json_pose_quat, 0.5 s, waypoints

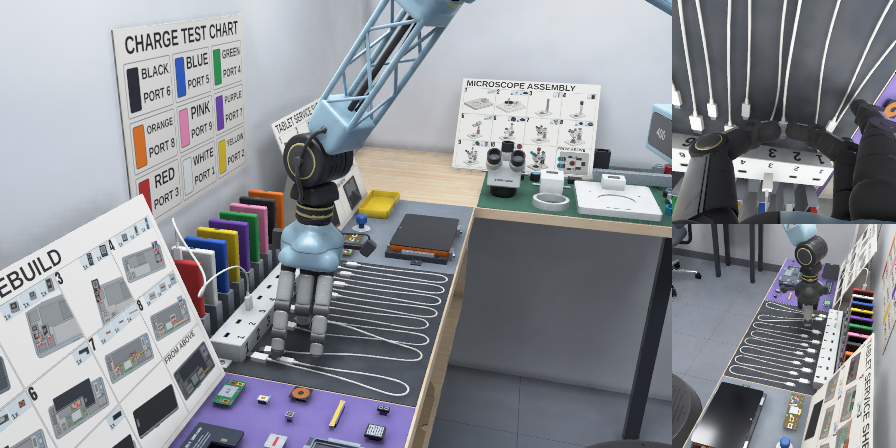R 758 105 37, 7 3 -100, 4 100 3, 5, tips 0 -16 158, 30 95 176, 0 12 160, -30 95 176. Base. Camera 640 1054 574, 7 -93 -36, -100 -8 1
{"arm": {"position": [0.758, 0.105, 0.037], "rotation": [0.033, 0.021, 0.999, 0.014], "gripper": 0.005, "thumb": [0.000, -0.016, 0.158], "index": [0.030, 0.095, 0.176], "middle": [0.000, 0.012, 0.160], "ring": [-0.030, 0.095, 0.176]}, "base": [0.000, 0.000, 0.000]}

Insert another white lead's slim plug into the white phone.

{"arm": {"position": [0.762, 0.102, 0.044], "rotation": [0.062, -0.163, 0.983, 0.048], "gripper": 0.000, "thumb": [0.000, -0.011, 0.155], "middle": [0.000, 0.005, 0.156], "ring": [-0.030, 0.095, 0.177]}}
